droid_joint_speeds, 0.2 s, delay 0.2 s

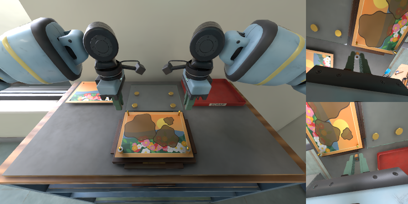R joints 129 31 -82 101 98 -101 -20, 501 -127 113, 0 -2 -100, 100 1 0, 15. L joints 131 31 -85 101 99 -98 -20, 501 121 112, 0 2 -100, -100 1 0, 15. Torso joints 332. Base. Head 0 44. Camera 220 0 397, 72 0 -69, 0 -100 0

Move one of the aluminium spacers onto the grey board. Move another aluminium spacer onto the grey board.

[-0.31, 0.40, -0.08, 0.33, -0.29, 0.20, -0.11, 0.91, -0.30, 0.38, -0.09, 0.33, -0.29, 0.19, -0.09, 0.90, 0.000, 0.000, 0.000, 0.00, 0.00, 0.00]
